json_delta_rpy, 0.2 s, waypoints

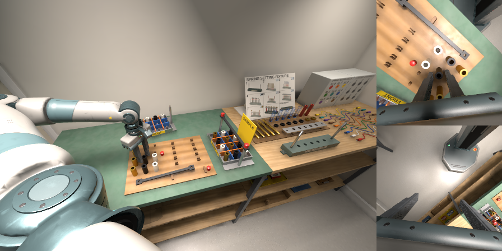R 444 -275 329, 0 0 -100, 0 100 0, 128. L 331 481 59, 0 0 -100, -99 -16 0, 38. Base. Head 37 39. Camera 122 52 600, 62 47 -63, 60 -80 0

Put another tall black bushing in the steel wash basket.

{"right": {"position": {"x": -0.2, "y": -0.1, "z": 0.0}, "rotation": {"roll": 0.0, "pitch": -0.1, "yaw": 0.0}}, "left": {"position": {"x": -0.1, "y": 0.0, "z": 0.1}, "grip": 0.11}}
